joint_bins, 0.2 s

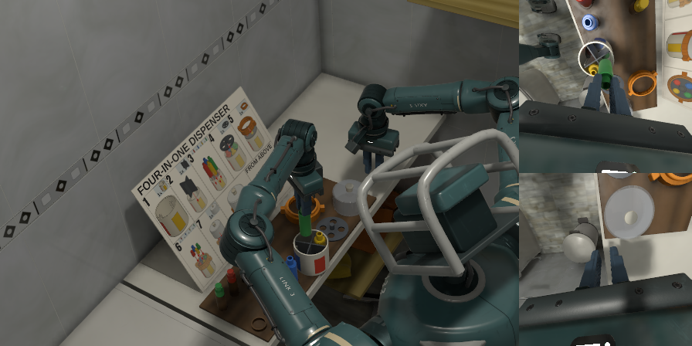R joints 114 48 -125 84 -72 76 -84, 519 -322 115, -1 0 -100, 92 39 -1, 16. L joints 107 -5 -102 61 111 -87 140, 496 -77 179, 0 1 -100, 97 -23 0, 14. Torso joints 337. Base. Camera -467 706 1450, 60 -42 -68, -64 -76 -9

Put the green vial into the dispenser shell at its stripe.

128 128 128 128 128 128 128 36 127 128 128 128 127 129 128 26 128 128 128 128
